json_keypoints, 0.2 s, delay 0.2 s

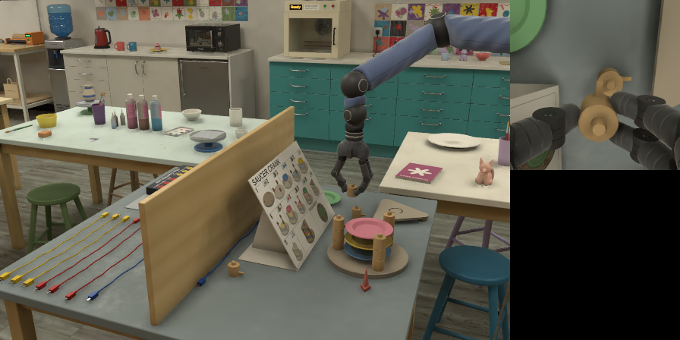R 670 -333 115, 0 0 -100, -100 4 0, 24, tips 0 -24 176, 15 23 178, -15 23 178. Base. Camera 311 1338 786, 37 -86 -34, -92 -39 -2
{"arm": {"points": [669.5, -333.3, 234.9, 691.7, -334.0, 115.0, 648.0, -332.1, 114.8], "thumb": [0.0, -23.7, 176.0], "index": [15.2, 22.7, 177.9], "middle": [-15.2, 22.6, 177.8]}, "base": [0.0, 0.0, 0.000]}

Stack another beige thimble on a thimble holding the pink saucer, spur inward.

{"arm": {"points": [666.8, -229.9, 275.2, 678.6, -238.6, 155.2, 654.8, -221.4, 155.2], "thumb": [0.0, -14.1, 172.8], "index": [15.2, 14.7, 175.6], "middle": [-15.2, 15.1, 175.5]}}
